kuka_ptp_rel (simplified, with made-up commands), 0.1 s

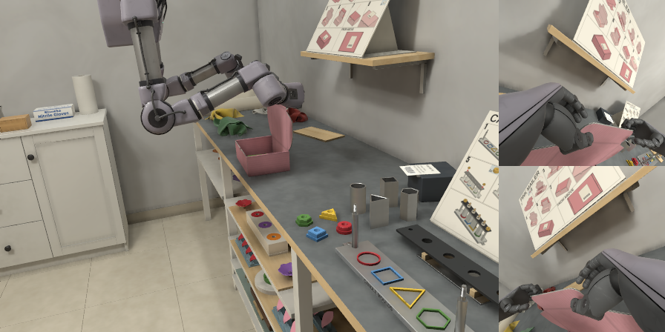R joints -5 8 117 67 -61 25, 458 -94 1071, -5 95 -31, 100 4 -1, 26, tips 15 26 124, 22 67 125, 5 68 125, -13 68 122, -33 69 110. L joints -9 11 121 66 -55 29, 450 114 1072, 4 -95 -31, -100 -4 1, 26, tips 15 -26 124, 22 -67 126, 5 -67 125, -13 -68 122, -33 -68 109. Torso joints 598. Base. Camera 124 -1464 1318, 13 93 -33, 98 -16 -8

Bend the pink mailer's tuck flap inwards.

R: PTP_REL {A1 0.02, A2 -1.70, A3 -0.22, A4 -1.25, A5 -0.59, A6 -0.57}
R: GRIP(26.4)
L: PTP_REL {A1 0.16, A2 -1.67, A3 -0.35, A4 -1.10, A5 -0.67, A6 -0.67}
L: GRIP(26.5)
